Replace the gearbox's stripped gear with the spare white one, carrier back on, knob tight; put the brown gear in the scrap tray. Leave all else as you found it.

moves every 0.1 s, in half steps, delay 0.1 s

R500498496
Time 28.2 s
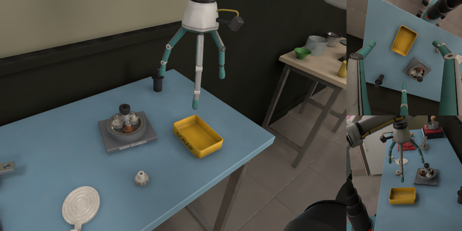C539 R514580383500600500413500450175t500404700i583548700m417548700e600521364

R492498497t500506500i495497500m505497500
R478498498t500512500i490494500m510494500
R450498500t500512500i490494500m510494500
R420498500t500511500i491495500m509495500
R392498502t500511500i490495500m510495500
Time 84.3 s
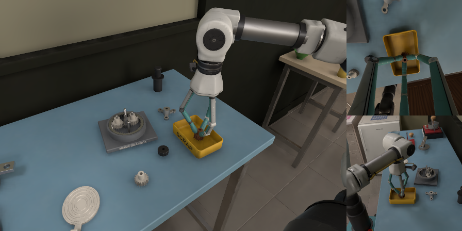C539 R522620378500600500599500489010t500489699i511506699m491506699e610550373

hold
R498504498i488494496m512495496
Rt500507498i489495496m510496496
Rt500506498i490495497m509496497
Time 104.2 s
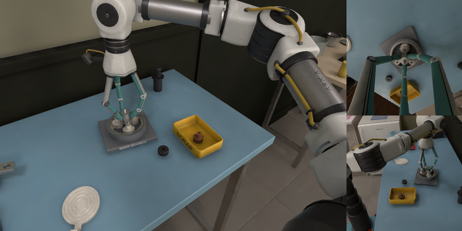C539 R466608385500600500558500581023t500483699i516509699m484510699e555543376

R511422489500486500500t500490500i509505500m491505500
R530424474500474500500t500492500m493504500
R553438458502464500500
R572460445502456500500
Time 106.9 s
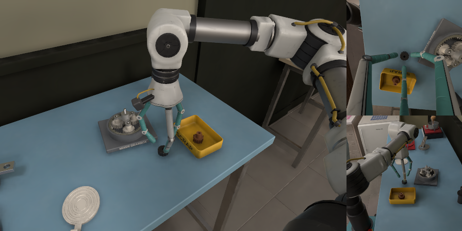C539 R496617363500600500465500594043t500472699i524514699m476514699e583551380

R498538500500470500500
R500532498
R498524496500488500500t500501500i499499500m502499500
R500514496t500507500i494497500m504498500
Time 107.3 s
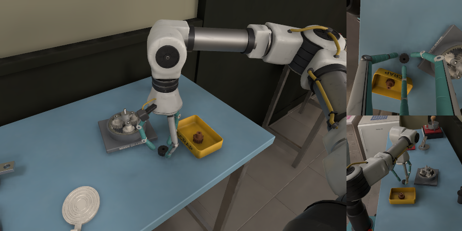C539 R496623364500600500454500589043t500472699i524514699m476514699e583554381

R500508496t500509500i492496500m504498500
Rt500504500i497498500m504498500
Rt500502500i497498500m504498500
Rt500499500i501500500m500499500
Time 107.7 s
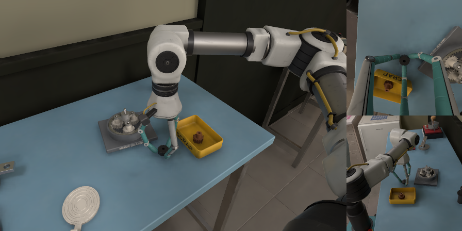C539 R496624363500600499453500588030t500479699i519511699m480512699e583555381

Rt500505499i493496498m506496498
Rt500511497i486492495m513492495
Rt500515495i482490493m518490493
R500490496
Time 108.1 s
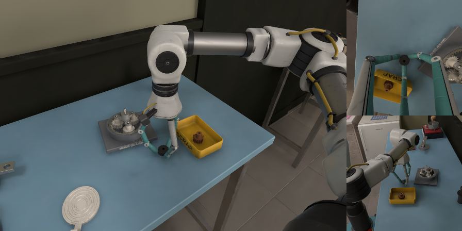C539 R496624363500600499453500588025t500482698i517509698m482510699e583555381

R500476496t500512496i483491494m518490493
R498454496502498500500
R498432498502494500500t500511497
R492408501502486500500i482491494m518489494e495456490
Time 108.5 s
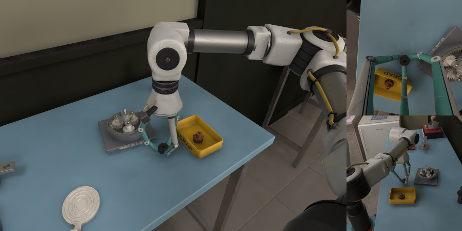C539 R496619363500600500452500588025t500483698i517509698m482511699e582552380

R486386507500478500500
R469378518500472500500
R448384534500468498500
R425408550500468498500
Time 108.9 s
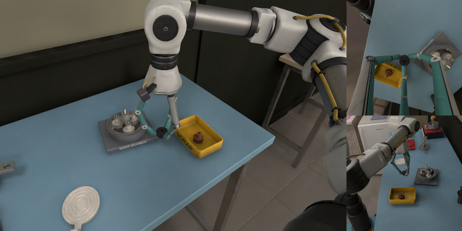C539 R493603366499600500442500581025t500482698i516509698m482510699e578544379

R406440565500468498500
R395472572500468500500
R393498574502468500500e405502491
R406516563502468502500e417510492
